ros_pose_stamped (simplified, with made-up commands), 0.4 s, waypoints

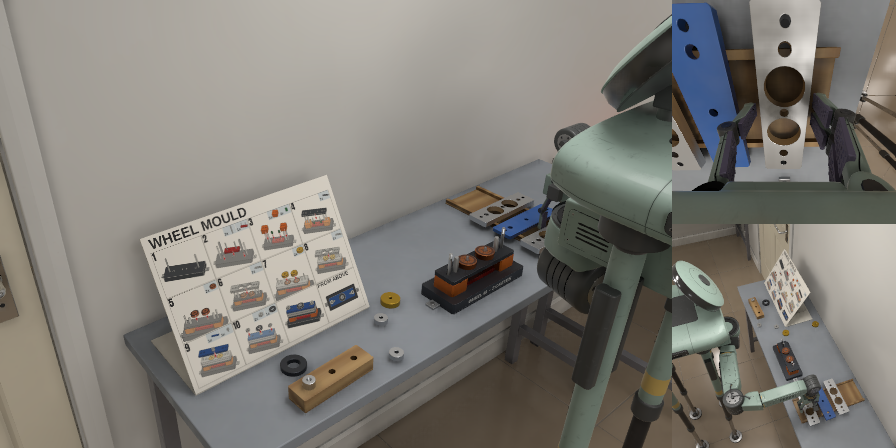R 521 -408 33, 0 0 -100, -100 2 0, 70. Base. Camera -223 896 865, 67 -54 -50, -62 -78 0
pose: {position: {x: 0.5214, y: -0.4084, z: 0.0334}, orientation: {x: -0.699, y: 0.715, z: -0.002, w: 0.001}}
gripper: {position: 0.0699}
base: {forward: 0.0000, left: 0.0000, turn_left: 0.000}

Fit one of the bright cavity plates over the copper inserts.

pose: {position: {x: 0.5215, y: -0.4084, z: 0.0332}, orientation: {x: -0.699, y: 0.715, z: -0.002, w: 0.001}}
gripper: {position: 0.0478}
base: {forward: 0.0001, left: 0.0000, turn_left: 0.000}
